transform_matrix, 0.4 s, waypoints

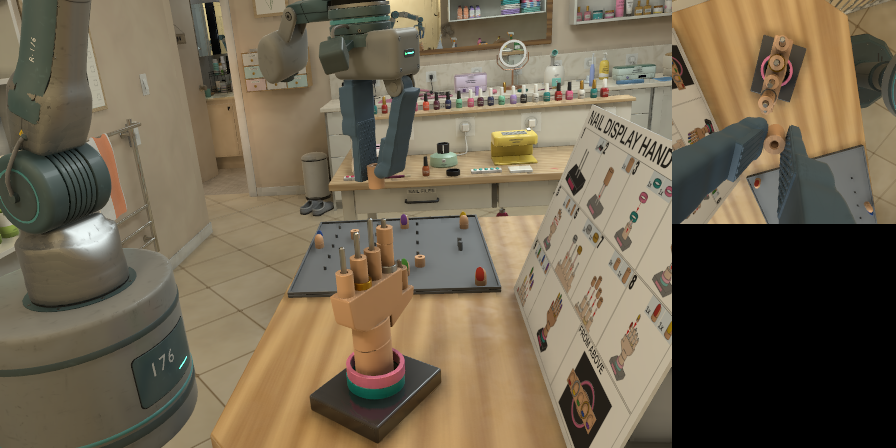R 549 -71 1145, -1 2 -100, -90 43 2, 17. Camera 688 -659 1291, -29 90 -33, 96 27 -10
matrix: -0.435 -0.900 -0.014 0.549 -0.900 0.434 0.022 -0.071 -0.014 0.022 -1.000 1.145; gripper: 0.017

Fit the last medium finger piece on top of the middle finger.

matrix: -0.436 -0.900 -0.014 0.552 -0.900 0.436 0.013 -0.108 -0.005 0.018 -1.000 1.142; gripper: 0.000
